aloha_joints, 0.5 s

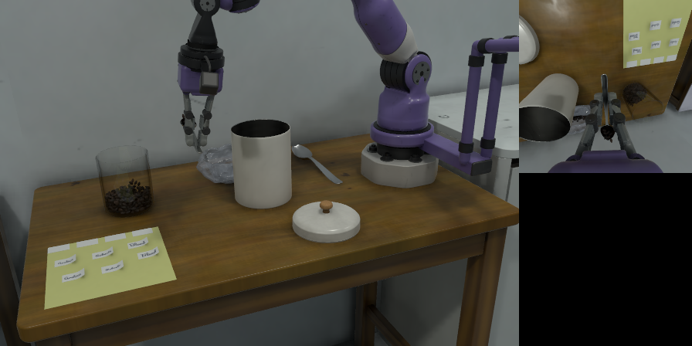R joints -11 32 71 18 70 87, 413 42 154, 13 -8 -99, 99 -5 14, 7. Camera 566 821 419, -29 -87 -39, -94 33 -4
[-0.195, 0.556, 1.238, 0.316, 1.215, 1.520, 0.09]

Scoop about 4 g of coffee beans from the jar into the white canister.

[-0.267, 0.353, 1.525, 0.289, 1.211, 1.722, 0.00]
